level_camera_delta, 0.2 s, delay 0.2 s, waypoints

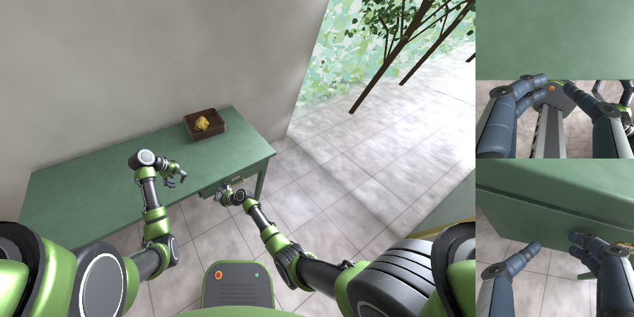R -107 890 447, -41 58 71, 71 -28 64, 40, tips 0 -29 145, 12 28 146, -12 28 147. L -308 715 405, 0 100 0, 91 0 42, 23, tips 0 21 145, 12 -19 147, -12 -19 147. Base. Head 0 52. Camera 1636, 0 79 62, 100 0 0

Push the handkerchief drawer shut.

R491496519500499501507t500500500i500513503m500500500 L499500500t500500501i500499500m500500500 B500499499
